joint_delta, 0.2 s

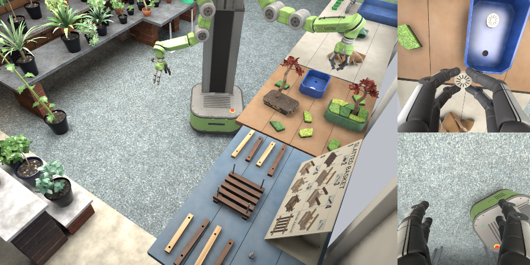R joints 81 -27 25 80 152 93 -78, 120 -439 543, 0 0 -100, -86 51 0, 126, tips 18 -74 147, 18 74 147, -18 74 147, -18 -74 147. L joints 46 47 35 30 60 -148 79, 489 624 947, 0 0 -100, -42 -91 0, 9, tips 19 11 146, 18 -14 146, -18 -13 147, -18 11 146. Torso joints 628. Base. Camera 1884 -127 1854, -68 -1 -73, -4 100 2

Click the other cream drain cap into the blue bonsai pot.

R497500500500499500503500t500500500i500500500m500500500r500500500 L499505492500496504497491t499495498i501508497m500509497r501493497 B458488499
